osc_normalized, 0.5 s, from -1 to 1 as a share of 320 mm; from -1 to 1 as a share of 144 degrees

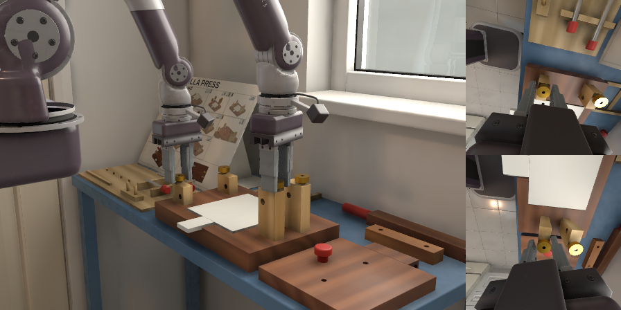R 457 -215 145, -1 0 -100, 96 28 0, 32. L 429 73 97, 0 0 -100, 100 2 0, 32. Base. Camera -123 -876 409, 58 78 -24, 80 -59 -1

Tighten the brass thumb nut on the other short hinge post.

[0.000, 0.002, 0.000, 0.000, -0.001, 0.322, 0.99, 0.001, 0.000, -0.002, 0.000, 0.002, 0.322, 1.00, 0.000, 0.000, 0.000]
